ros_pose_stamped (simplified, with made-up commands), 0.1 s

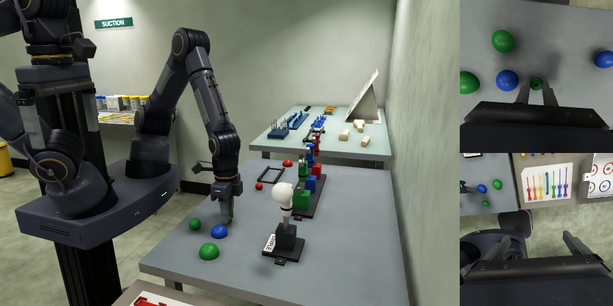R 271 -331 1159, 0 0 -100, 0 -100 0, 110. L 419 25 822, 0 -1 -100, 0 100 -1, 25. Base. Camera 769 -735 1294, -38 87 -31, 92 39 -4
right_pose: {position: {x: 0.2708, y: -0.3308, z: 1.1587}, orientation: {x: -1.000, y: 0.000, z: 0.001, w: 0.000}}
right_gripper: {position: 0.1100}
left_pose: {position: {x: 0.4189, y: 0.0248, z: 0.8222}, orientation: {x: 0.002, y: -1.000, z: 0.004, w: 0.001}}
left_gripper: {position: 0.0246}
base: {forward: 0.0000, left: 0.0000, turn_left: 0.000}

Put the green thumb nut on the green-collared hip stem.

right_pose: {position: {x: 0.2708, y: -0.3308, z: 1.1588}, orientation: {x: -1.000, y: 0.000, z: 0.001, w: 0.000}}
left_pose: {position: {x: 0.4229, y: 0.0271, z: 0.8426}, orientation: {x: 0.032, y: -0.999, z: 0.003, w: 0.002}}
left_gripper: {position: 0.0000}
